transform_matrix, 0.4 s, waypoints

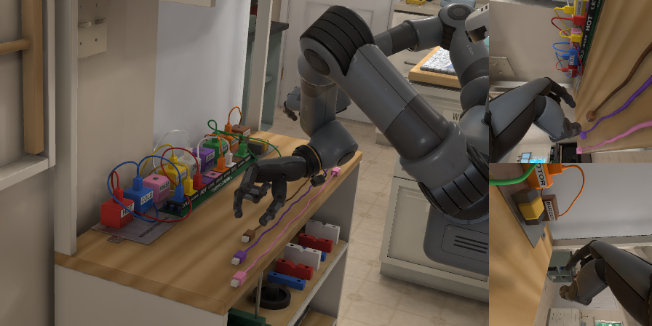R 557 -360 78, 8 -77 -64, 96 -11 25, 18, tips 17 22 123, 26 70 125, 6 44 75, -13 40 67. L 434 210 50, -5 77 -64, -93 -27 -24, 18, tips 17 -23 123, 26 -70 125, 6 -44 75, -13 -40 66. Base. Camera -56 1365 607, 38 -86 -34, -90 -43 8
right matrix: 0.258 0.963 0.076 0.557 0.631 -0.108 -0.769 -0.360 -0.732 0.246 -0.635 0.078; gripper: 0.018; thumb: 0.017 0.022 0.123; index: 0.026 0.070 0.125; middle: 0.006 0.044 0.075; ring: -0.013 0.040 0.067
left matrix: 0.354 -0.934 -0.053 0.434 -0.586 -0.265 0.766 0.210 -0.729 -0.240 -0.641 0.050; gripper: 0.018; thumb: 0.017 -0.023 0.123; index: 0.026 -0.070 0.125; middle: 0.006 -0.044 0.075; ring: -0.013 -0.040 0.066
base: 0.000 0.000 0.000

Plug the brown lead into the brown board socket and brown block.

right matrix: 0.246 0.965 0.089 0.563 0.634 -0.091 -0.768 -0.351 -0.733 0.246 -0.635 0.078; middle: 0.006 0.044 0.074; ring: -0.013 0.040 0.066
left matrix: 0.362 -0.930 -0.063 0.431 -0.581 -0.278 0.765 0.217 -0.729 -0.240 -0.641 0.049; gripper: 0.017; thumb: 0.017 -0.024 0.123; index: 0.025 -0.070 0.124; middle: 0.006 -0.044 0.074
base: 0.000 0.000 -0.030
